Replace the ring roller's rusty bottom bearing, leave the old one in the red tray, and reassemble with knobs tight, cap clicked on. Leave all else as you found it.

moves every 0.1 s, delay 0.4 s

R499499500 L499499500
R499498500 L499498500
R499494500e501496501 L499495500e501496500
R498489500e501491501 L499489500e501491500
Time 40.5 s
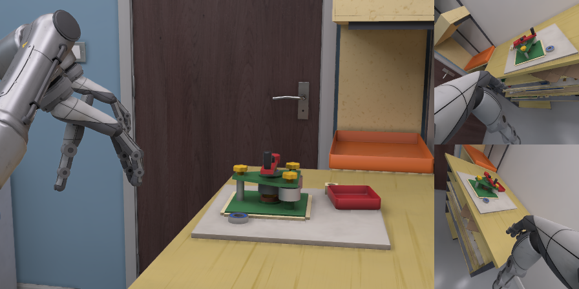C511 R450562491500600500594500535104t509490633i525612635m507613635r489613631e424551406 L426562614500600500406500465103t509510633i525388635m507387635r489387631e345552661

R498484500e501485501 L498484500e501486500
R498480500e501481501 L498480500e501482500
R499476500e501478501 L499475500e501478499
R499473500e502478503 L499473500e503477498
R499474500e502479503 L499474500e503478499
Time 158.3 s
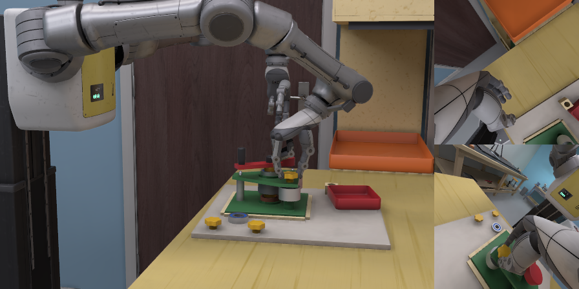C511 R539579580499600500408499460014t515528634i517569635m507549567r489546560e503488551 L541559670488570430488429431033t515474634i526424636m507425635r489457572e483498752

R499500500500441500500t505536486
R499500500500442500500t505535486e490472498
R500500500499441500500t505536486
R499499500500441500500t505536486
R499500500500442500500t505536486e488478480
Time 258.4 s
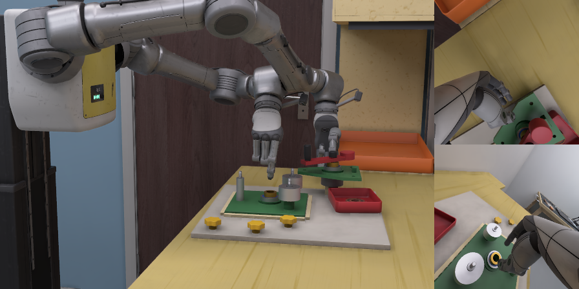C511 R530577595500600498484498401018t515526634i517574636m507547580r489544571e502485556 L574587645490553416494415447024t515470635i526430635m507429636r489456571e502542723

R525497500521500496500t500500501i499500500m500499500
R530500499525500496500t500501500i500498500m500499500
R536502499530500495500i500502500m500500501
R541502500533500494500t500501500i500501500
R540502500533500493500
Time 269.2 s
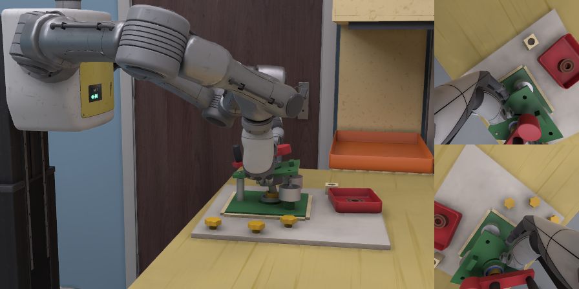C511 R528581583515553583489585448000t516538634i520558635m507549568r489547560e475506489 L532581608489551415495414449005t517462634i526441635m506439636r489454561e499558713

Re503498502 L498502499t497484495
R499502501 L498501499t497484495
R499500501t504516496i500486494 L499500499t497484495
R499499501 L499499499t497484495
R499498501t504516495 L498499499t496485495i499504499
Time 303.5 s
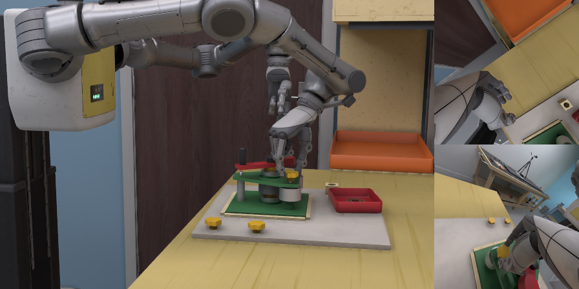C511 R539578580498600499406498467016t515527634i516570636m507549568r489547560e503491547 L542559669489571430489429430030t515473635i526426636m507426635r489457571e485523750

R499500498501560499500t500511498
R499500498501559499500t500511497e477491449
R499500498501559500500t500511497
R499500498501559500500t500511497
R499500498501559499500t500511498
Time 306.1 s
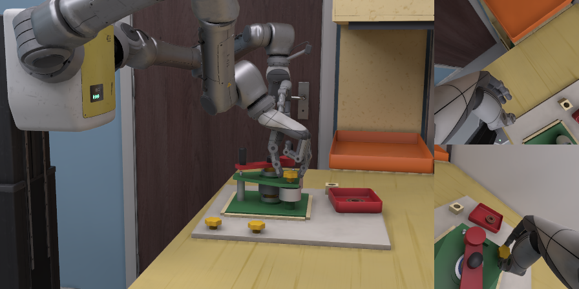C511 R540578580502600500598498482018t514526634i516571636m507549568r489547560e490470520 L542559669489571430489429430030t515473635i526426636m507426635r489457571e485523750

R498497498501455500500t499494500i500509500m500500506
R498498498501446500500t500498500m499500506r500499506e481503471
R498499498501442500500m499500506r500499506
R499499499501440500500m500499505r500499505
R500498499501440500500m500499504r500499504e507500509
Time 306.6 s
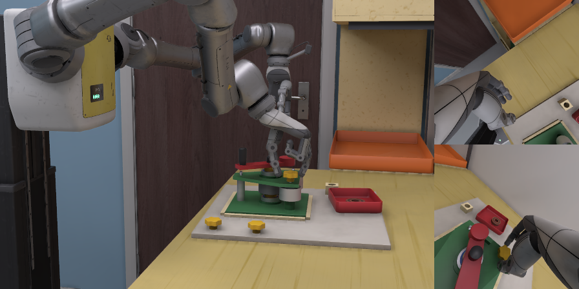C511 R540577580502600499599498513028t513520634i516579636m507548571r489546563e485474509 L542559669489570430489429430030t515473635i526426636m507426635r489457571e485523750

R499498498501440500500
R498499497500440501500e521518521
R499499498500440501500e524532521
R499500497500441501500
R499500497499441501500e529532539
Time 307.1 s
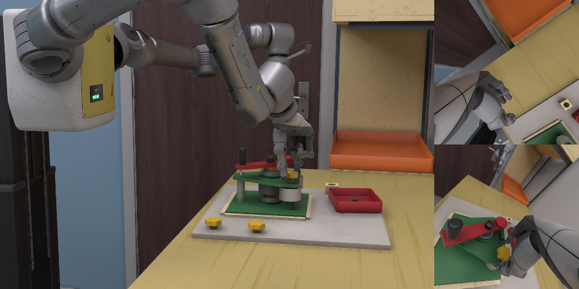C511 R540577580502600501539498592030t513519634i516582636m507547579r489544571e484473509 L542559669489571430489429430030t515473635i526426636m507426635r489457571e485523750

R499499499499441501500e529532546
R500499500499441501500
R499499500499440501500
R499498500499440500500
R499498500498440500500e512500553
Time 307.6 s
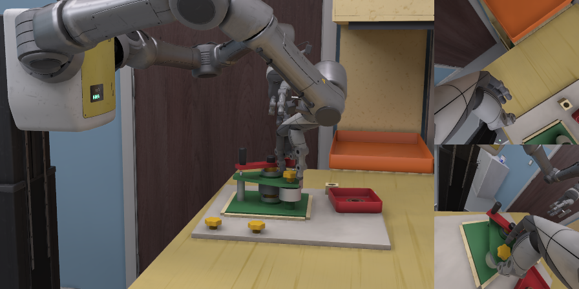C511 R540577579500600502438498579030t513519634i516582636m507547580r489544571e496488523 L542559669489571430489429430030t515473635i526426636m507426635r489457571e485523750

R499499500498440500500
R499498501498440500500
R499498500498440500500e499479533
R499498500499440499500
R499499500499440500500
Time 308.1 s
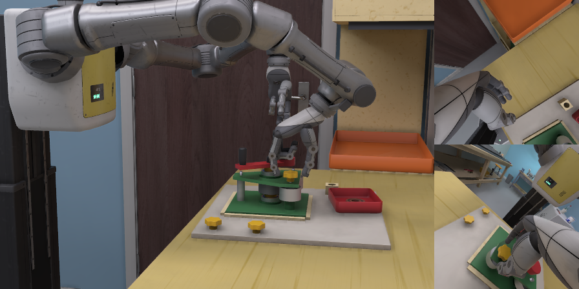C511 R540577579498600501401499484030t513519634i516582636m507547580r489544571e503489547 L542559669489571430489429430030t515473635i526426636m507426635r489457571e485523750

R499498500499440500500
R499498500499441499500e490467506
R499498500499441499500
R498498500499441499500
R498498500500441500500
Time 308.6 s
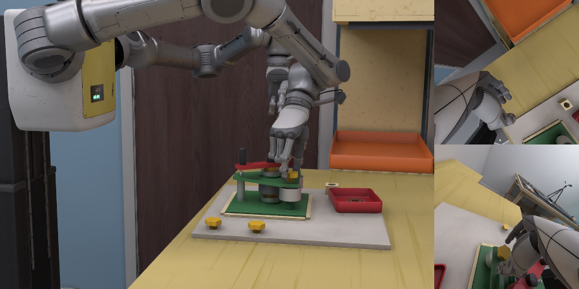C511 R540578580499600499467498406030t513519634i516582636m507547580r489544571e500475557 L542559669489571430489429430030t515473635i526426636m507426635r489457571e485523750

R498498499500441500500e487477479
R498499499500444500500
R497499500500449499500
R497498500501463499500e492496471
R498498499501483500500
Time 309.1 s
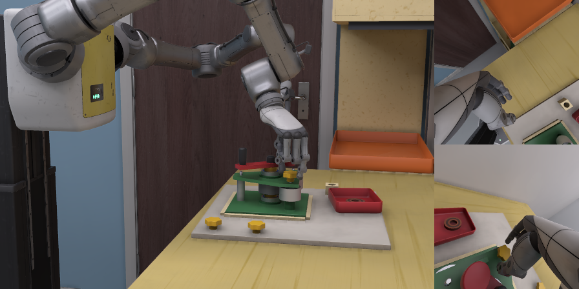C511 R540577580501600498567498426030t513519634i516582636m507547580r489544571e494460551 L542559669489570430489429430030t515473635i526426636m507426635r489457571e485523750

hold
R500500500500500500500
hold
R498499499
R498500498500498499500t500503500i500495499
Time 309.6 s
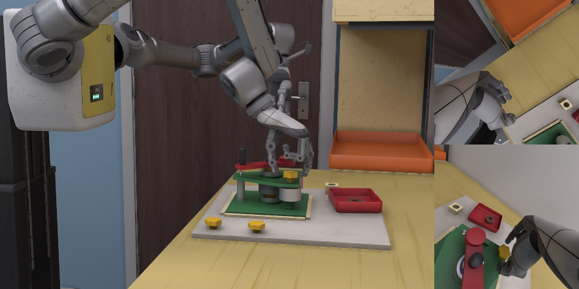C511 R540577580502600500598498480030t513519634i516582636m507547580r489544571e490457541 L542559669489571430489429430030t515473635i526426636m507426635r489457571e485523750

R499502498500495499500t501505500i500494499
R500502499501495500500
R500501499t501504500i500496500
R499500499500500500500t501503500
Rt501503500i500497500
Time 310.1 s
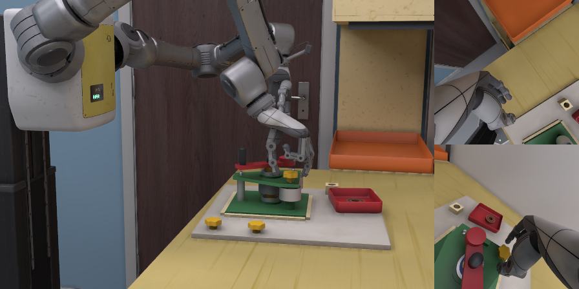C511 R540578580502600499598498482027t514520634i516580635m507547580r489544571e490457540 L542559669489571430489429430030t515473635i526426636m507426635r489457571e485523750

Rt501503500i500496500
Rt501504500
Ri500496500
Rt500499500i500496500
R499499499500510500500i500499500
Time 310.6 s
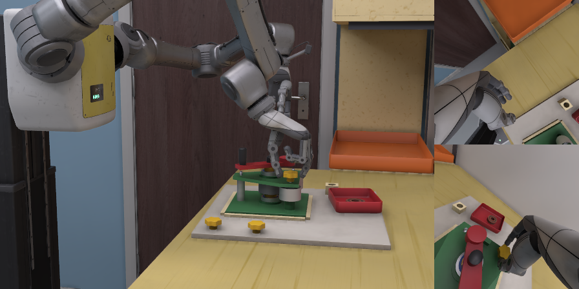C511 R540578580502600500599498485019t515526634i517575635m507547580r489544571e490457540 L542559669489571430489429430030t515473635i526426636m507426635r489457571e485523750

R499499499500528500500t500505499i500497499r500500499
R499500499500544500500t501510498i501493498m500500497r500500497
R499500499500553500500t501513497i501490497
R499499499500557500500t501512498m500500496r500500497
R499499499500559500500t501512498m500500497r500500497
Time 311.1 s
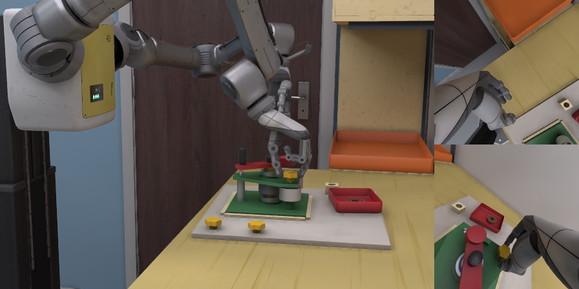C511 R540578580502600500597498475018t514526634i517572635m507547580r489544571e491458543 L542559669489571430489429430030t515473635i526426636m507426635r489457571e485523750

R499500499500559500500t501512498m500500497r500500497e514530520
R499500499500559500500t501512497m500500497r500500497
R499499499500558500500t501512497m500500497r500501497
R499499498500559500500t500511497m500500497r500501497
R499500498500559500500t500511498m500500497r500501497
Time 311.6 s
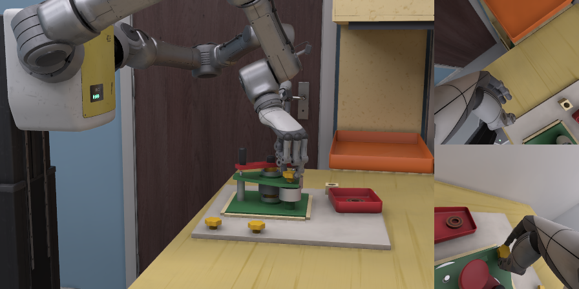C511 R540578580501600499534498406015t515527634i517570635m507547575r489544567e498469554 L542559669489571430489429430030t515473635i526426636m507426635r489457571e485523750

R498500498501559500500t500511498m500500497
R498499499501559500500t500511498m500501497r500501498e505531484
R498499499501559500500t500511498
R498500499501559500500t500511497m500501499r500501499
R498500498501559500500t500511497
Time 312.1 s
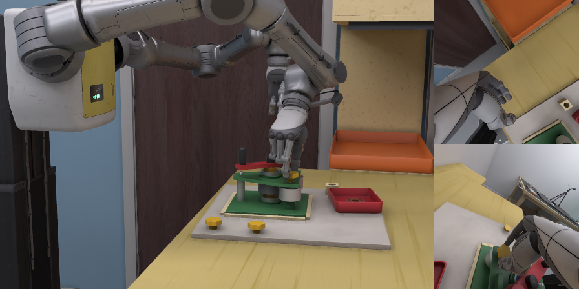C511 R540578580499600498435498424015t515528634i517571635m507547570r489545562e502486553 L542559669489571430489429430030t515473635i526426636m507426635r489457571e485523750

R498499498501559500500t500511497e491508457
R498499499501559500500t500511497
R498500499501559500500t500511498
R498499499501559500500t500512497e477491449
R499499499502559500500t500512497
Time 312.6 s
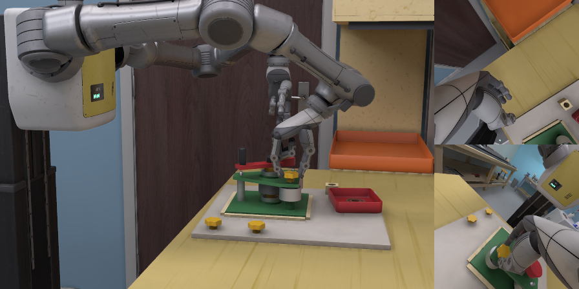C511 R540578580499600500402499518016t515528634i517571635m507548568r489546560e501493535 L542559669489571430489429430030t515473635i526426636m507426635r489457571e485523750

R499499499502559499500t500512497
R498499499501560499500t500512497
R498499499501560499500t500511498
R499499500501559499500t500511498
R499499500501558499500t500511498
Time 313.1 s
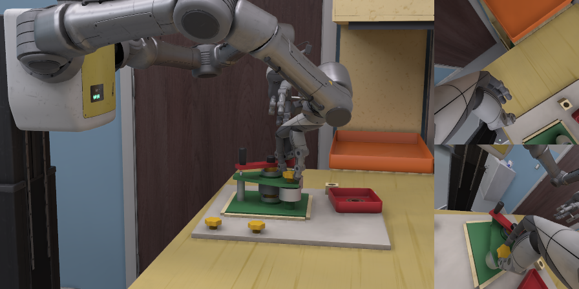C511 R540579580499600501467499594016t515528634i517570635m507548568r489546560e489487511 L542559669489570430489429430030t515473635i526426636m507426635r489457571e484523750

R499499501501559499500t500511497
R499498501501559499500t500512497e509469534
R500498500500559499500t500512497e512490527
R499499499499559499500t500513497i501493498e515514514
R498500498498556500500t500514497i501494499e519523516
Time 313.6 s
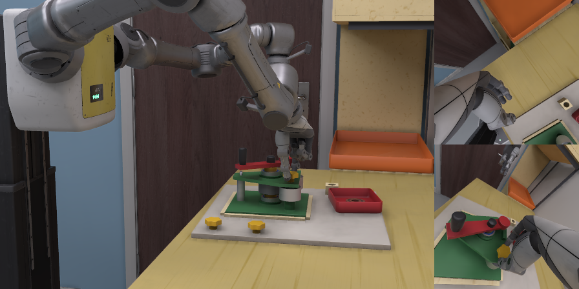C511 R540579580501600502566498575016t515528634i516570635m507548568r489546560e483470510 L542559669489571430489429430030t515473635i526426636m507426635r489457571e485523750

R497500499498550500500t500514497
R497499500498537500500t500513497
R498499500498518499500t499512497i501492498
Rt499511498i501491498
Rt499511498
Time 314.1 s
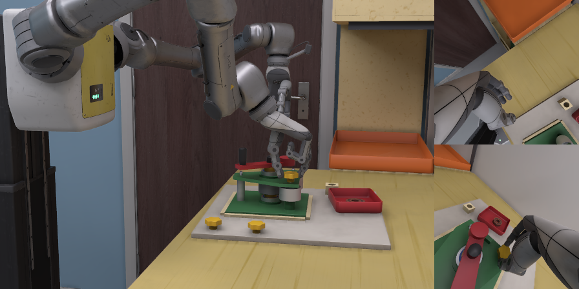C511 R540579580502600502599499483016t515527634i517570635m507548568r489546560e490473520 L542559669489571430489429430030t515473635i526426636m507426635r489457571e485523750

Rt499511498
Rt500506499i501495499
R499500499500499500500t500500499i500499500
R499500499500498500500t500499500i500501500
R499500499500497500500
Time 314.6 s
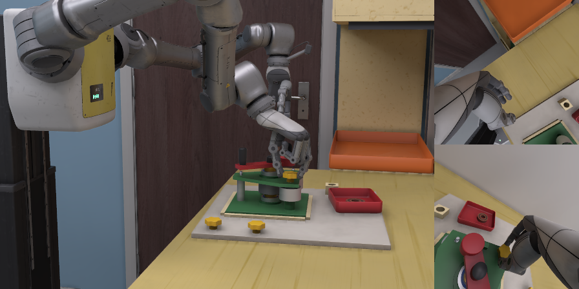C511 R540578580502600499592498460016t515528634i516571635m507548568r489546560e492473524 L542559669489571430489429430030t515473635i526426636m507426635r489457571e485523750

R499499499500497500500t500499500i500501500
R498498500500496500500i500501500
R498497500500486500500t499495500i500505500m500500501r500500501
R498496500500469500500t499493500i500509500m500499506r500498505e487499474
R497496499501454500500t499495500r500499506e480501464
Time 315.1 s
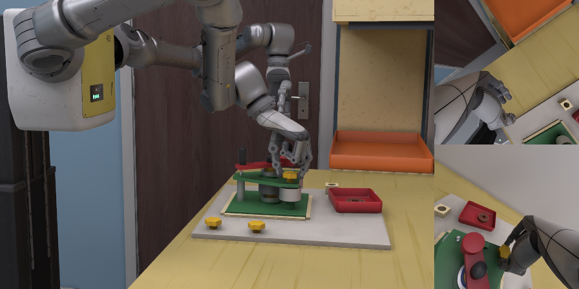C511 R540579580502600499593498463018t515526634i516572635m507548568r489546560e492473523 L542559669489571430489429430030t515473635i526426636m507426635r489457571e485523750

R497497498501445500500m500500507r500499506e477503461
R498499497501440500500m500500506r500499506
R499499497501439500500i500501500m500500506
R499499498501438500500r500499503
R499499498501438500500
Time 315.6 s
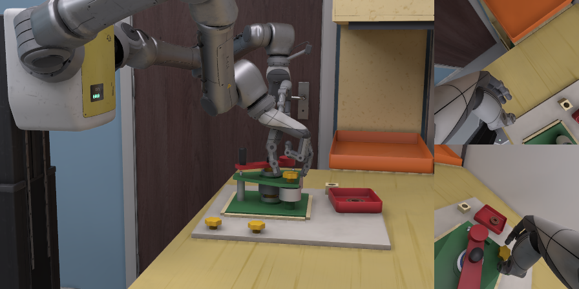C511 R540577581502600500599498512028t514520634i516581635m507547573r489545565e485472511 L542559669489570430489429430030t515473635i526426636m507426635r489457571e485523750

R499499498501439500500e517509519
R499498499501439500500e522523520
R499499498500439501500e526536522
R499500497499439501500e528540529
R499501497499439501500
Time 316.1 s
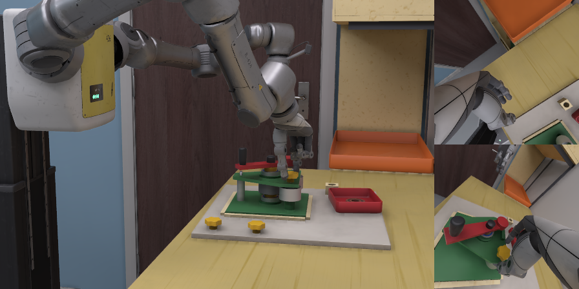C511 R540577580502600501545498589029t513520634i516582635m507547580r489543571e483472507 L542559669489571430489429430030t515473635i526426636m507426635r489457571e485523750

R499500499499439501500
R499498501499439501500
R499499501498439501500e521521555
R499499500498438500500
R499499499498439500500
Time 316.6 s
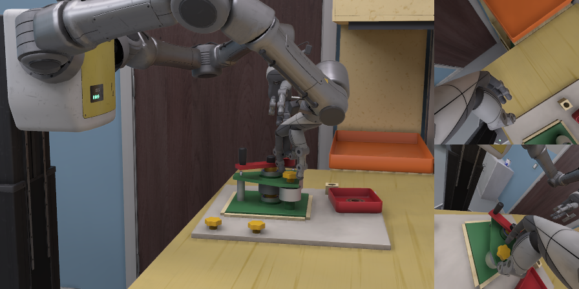C511 R540578579500600502433498574029t513520634i516582635m507547580r489543571e497488525 L542559669489571430489429430030t515473635i526426636m507426635r489457571e485523750

R499498500499439500500
R499499501498439500500e501482536
R499499501498439500500
R499498500498439500500
R499499500499439500500e493469514
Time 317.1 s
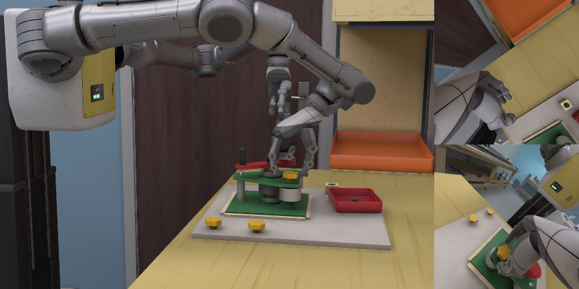C511 R540577579499600501403499474029t513520634i516582635m507547580r489543571e503489548 L542559669489571430489429430030t515473635i526426636m507426635r489457571e485523750

R499498499499438500500
R498498500499438500500
R498498500500439499500
R498499500500439499500e487472486
R498499500500439500500
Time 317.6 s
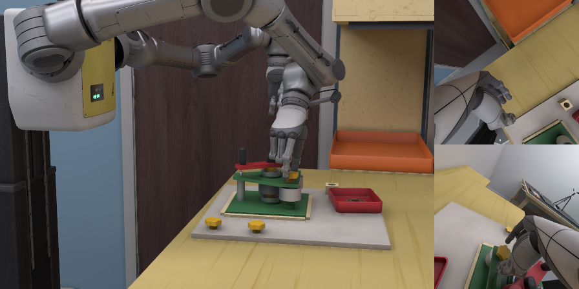C511 R540578580500600498479498402029t513520634i516582635m507547580r489543571e499474556 L542559669489571430489429430030t515473635i526426636m507426635r489457571e485523750

R498499500500439500500
R498498500500439500500e486484467
R498498500500439499500
R497499499501439500500e486492465
R497500498501443500500
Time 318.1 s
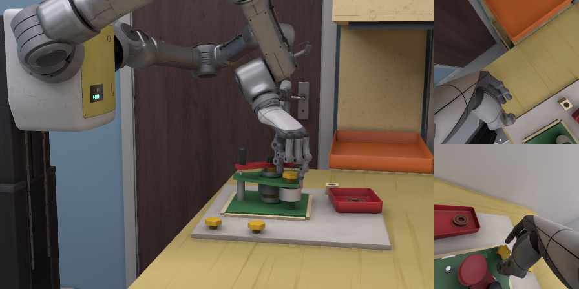C511 R540578580501600498578498437029t513520634i516582635m507547580r489543571e493460547 L542559669489570430489429430030t515473635i526426636m507426635r489457571e485523750

R498499498501448500500
R498499499501462500500
R498498499501482500500
hold
hold
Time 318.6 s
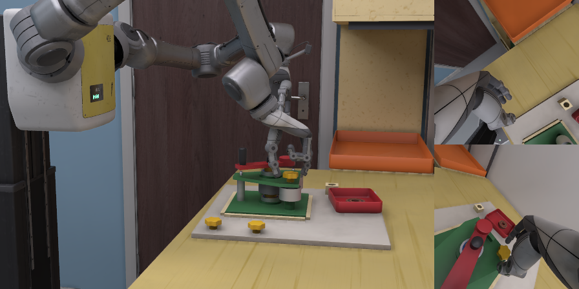C511 R540578580502600500593498537029t513520634i516582635m507547580r489543571e487455532 L542559669489571430489429430030t515473635i526426636m507426635r489457571e485523750

R499499499500500500500
hold
hold
R499502500500493500500t501503500i500497500
R500504500500488500500t501505500i500495500
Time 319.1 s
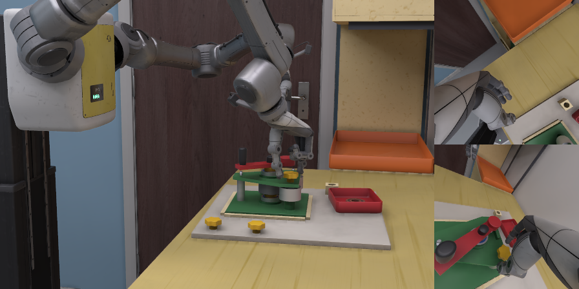C511 R539577580502600501581498559029t513520634i516582635m507547580r489543571e486454532 L542559669489571430489429430030t515473635i526426636m507426635r489457571e485523750

R500503499501491500500
Rt501504500i500495500
Rt501503500i500495500
R498499500t501503500i500495500
Rt501503500i500495500
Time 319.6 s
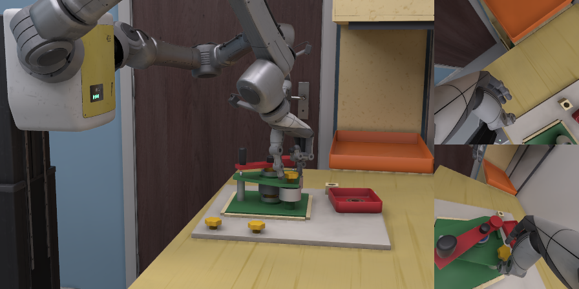C511 R540578580501600501574498567024t514523634i516579635m507547580r489543571e487456532 L542559669489571430489429430030t515473635i526426636m507426635r489457571e485523750

Rt501504500i500495500
Rt500499500i500495500
R499500499500503500500t500502499i500498499
R499500499500518500500t501507498i501494498m500500498r500500499
R499500499500536500500t501512498i501490497m500500496r500500497e502504500
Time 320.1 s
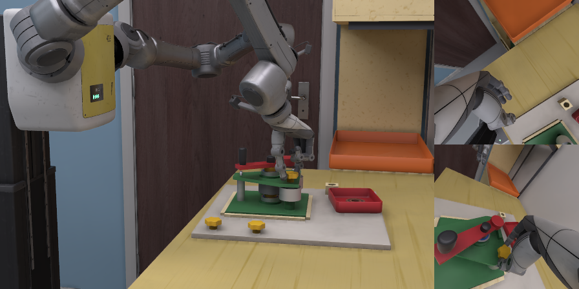C511 R540578580501600502573498568017t515527634i517572636m507547580r489543571e487456532 L542559669489571430489429430030t515473635i526426636m507426635r489457571e485523750

R499499499500549499500t501512498
R499499499500556500500t501512498m500500497r500500497e511509517
R499499499500558500500t501512498m500500497r500500497
R499499499499558500500t500511497i501490497m500500497r500500497
R499500499499559500500t501511497m500500497r500500497e517514539
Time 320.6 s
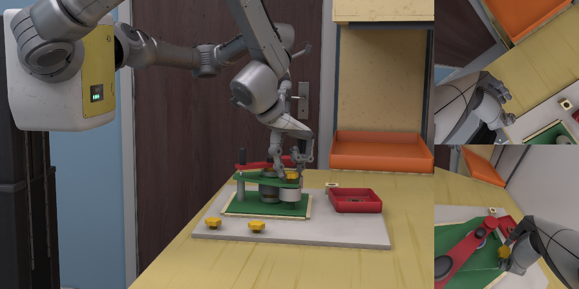C511 R540579580502600501595498530015t515527634i517570635m507548577r489543569e488457531 L542559669489571430489429430030t515473635i526426636m507426635r489457571e485524750

R499500499499559500500t501511497m500500497r500501497
R498499499499559500500t501511498m500500497r500501497
R498499499500558500500t501511498m500500497r500501497
R498500499500558500500t501511498m500500497r500501498
R498500498500558500500t500511498m500501498e512532513
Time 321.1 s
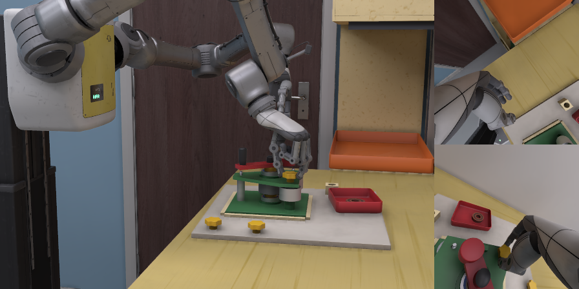C511 R540579580502600499573498432015t515528634i516570635m507548572r489544564e495463548 L542559669489571430489429430030t515473635i526426636m507426635r489457571e485523750

R498499499500558500500t500511498m500501498r500502499
R498499499501557500500t500511498
R497500499501557500500t500511497
R497500499501558501500t500510497
R497500500501558501500t500511497
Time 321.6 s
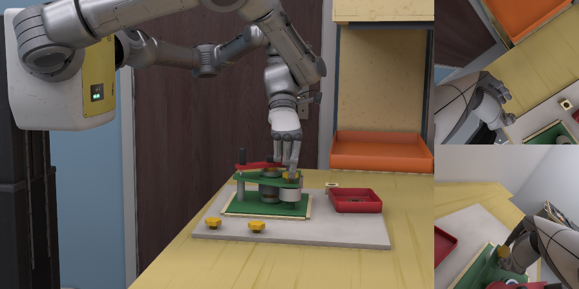C511 R540579580500600498476498403016t515528634i516570635m507549568r489546561e501477555 L542559669489571430489429430030t515473635i526426636m507426635r489457571e485523750

R498500500501557500500t500511498e500525477
R498499500500557500500t500511498
R497499500500558500500t500511498
R498500500501559499500t500511497
R498500500501558499500t500511497e485500451
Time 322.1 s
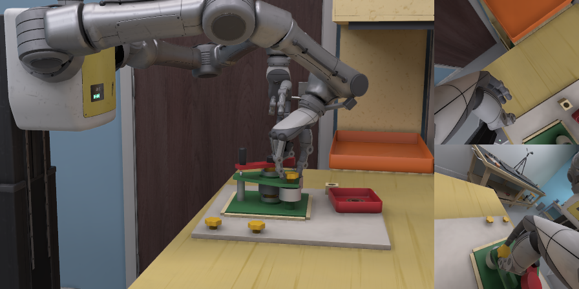C511 R540579580498600499404498472016t515528634i516570635m507549567r489547560e503492546 L542559669489571430489429430030t515473635i526426636m507426635r489457571e485523750

R498499500501558500500t500512497
R498499500501558500500t500511498
R499499500502558499500t500511498e473487452
R499499500501559498500t500512498
R499499500501559499500t500512497
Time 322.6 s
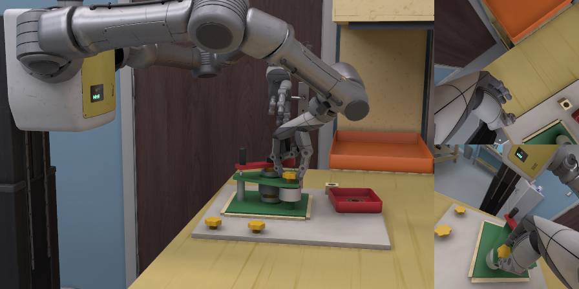C511 R539579580498600500428499569016t515527634i516570635m507549567r489547560e497493523 L542559669489571430489429430030t515473635i526426636m507426635r489457571e484523750

R499499500501558499500t500512497
R499500500501558499500t500511497
R499499501500557498500t500512497
R498499501500552498500t500511497
R498499500499543498500t500511498i502491498
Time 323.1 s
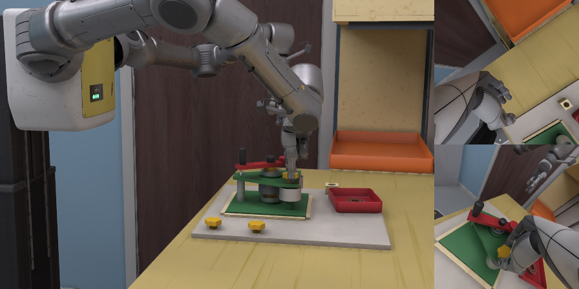C511 R540579580499600502525499597016t515528634i516570635m507549567r489547560e484482504 L542559669489571430489429430030t515473635i526426636m507426635r489457571e484523750

R498499499499526499500t500512497
Rt500512498
R498499499499501499500t499511498
Rt500511498
Rt500508498i501492498
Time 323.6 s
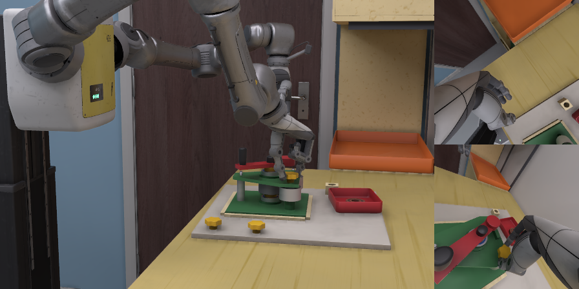C511 R540579580501600502588498547016t515528634i517570635m507549567r489547560e485465515 L542559669489571430489429430030t515473635i526426636m507426635r489457571e485523750

R498499500499498500500t500502499i500497499
Rt500499500i500500499
R499500500500497500500i500501500
R499499500t500499500
R498498499500497499500t500499500i500501500
